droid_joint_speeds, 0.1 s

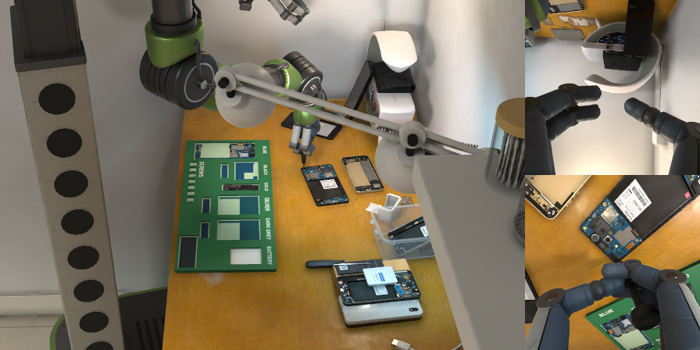R joints -32 -5 79 18 -37 153, 395 1 50, -2 0 -100, -66 -75 2, 0, tips 0 4 125, 12 -2 128, -12 3 128. L joints -18 -31 128 -46 -57 -60, 438 165 302, 71 -29 -64, 35 94 -4, 24, tips 0 21 130, 12 -20 130, -12 -20 130. Torso joints 792. Base. Camera -116 -1398 1054, 23 78 -58, 96 -28 0

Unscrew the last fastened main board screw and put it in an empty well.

[0.00, 0.03, -0.07, 0.02, 0.03, -0.02, 1.00, 0.000, 0.000, 0.000, 0.000, 0.000, 0.000, 0.000, 0.000, 0.000, 0.00, 0.00, 0.00, 0.00, 0.00, 0.00, 0.81, 0.000, 0.000, 0.000, 0.000, 0.000, 0.000, 0.000, 0.000, 0.000, 0.000, 0.000, 0.000, 0.00]
